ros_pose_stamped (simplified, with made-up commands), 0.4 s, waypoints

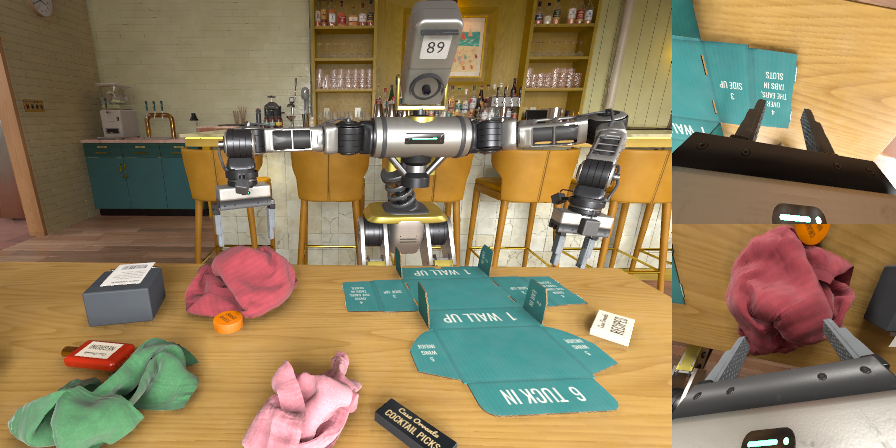R 397 -482 139, 0 0 -100, 41 -91 0, 104. L 425 272 74, -2 -10 -99, 14 98 -10, 50. Base. Camera 1191 -316 402, -96 5 -28, 5 100 0
right_pose: {position: {x: 0.3967, y: -0.4824, z: 0.1394}, orientation: {x: 0.978, y: 0.210, z: 0.000, w: 0.001}}
right_gripper: {position: 0.1037}
left_pose: {position: {x: 0.4248, y: 0.2722, z: 0.0743}, orientation: {x: -0.070, y: -0.996, z: 0.051, w: 0.005}}
left_gripper: {position: 0.0501}
base: {forward: 0.0000, left: 0.0000, turn_left: 0.000}

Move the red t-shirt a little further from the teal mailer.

right_pose: {position: {x: 0.3967, y: -0.4825, z: 0.0775}, orientation: {x: 0.978, y: 0.210, z: 0.000, w: 0.002}}
left_pose: {position: {x: 0.4248, y: 0.2720, z: 0.0742}, orientation: {x: -0.070, y: -0.996, z: 0.051, w: 0.005}}
